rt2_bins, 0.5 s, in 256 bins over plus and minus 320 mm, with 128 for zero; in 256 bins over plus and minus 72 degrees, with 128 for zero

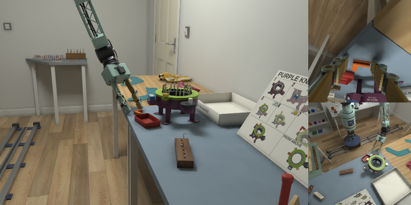R 930 44 791, 35 -60 -72, 87 50 0, 66. Camera 707 -1201 1177, 25 93 -28, 97 -25 2

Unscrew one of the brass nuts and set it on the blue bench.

0 132 118 159 149 123 109 207
